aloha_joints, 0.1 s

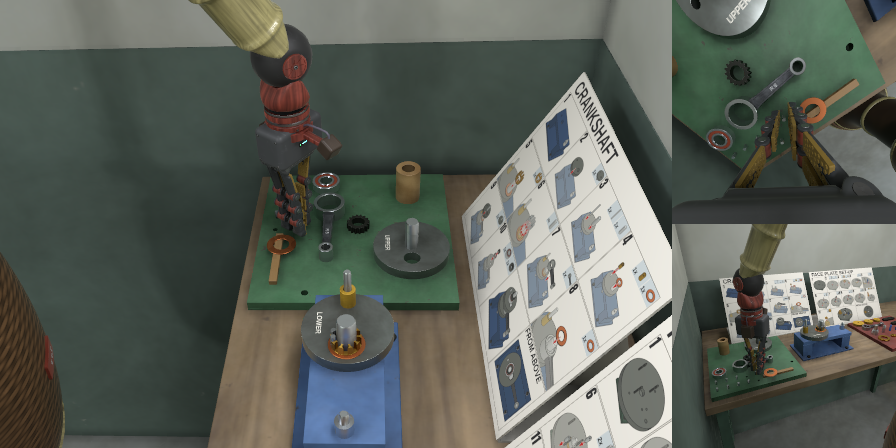R joints -13 26 36 86 -1 32 -110, 594 125 46, 1 0 -100, -84 -54 0, 13. Torso joints 302. Camera 418 -713 743, 21 74 -64, 95 -31 -4
[-0.220, 0.453, 0.624, 1.502, -0.009, 0.554, -1.916, 0.10, 0.302]

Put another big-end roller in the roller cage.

[-0.220, 0.461, 0.628, 1.499, -0.010, 0.542, -1.916, 0.10, 0.302]
